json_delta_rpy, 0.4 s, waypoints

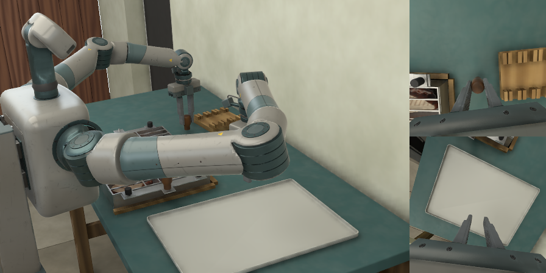R 501 -302 199, 0 0 -100, 99 13 0, 34. L 725 470 56, 0 0 -100, 100 5 0, 34. Base. Camera -307 -1420 929, 46 79 -40, 85 -53 -5

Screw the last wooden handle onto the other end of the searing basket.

{"right": {"position": {"x": 0.2, "y": -0.7, "z": -0.3}, "rotation": {"roll": -0.2, "pitch": 0.2, "yaw": 0.0}}, "left": {"position": {"x": -30.8, "y": 7.3, "z": 100.0}, "grip": 0.22}, "base": {"forward": 0.0, "left": 0.6, "turn_left": 0.0}}
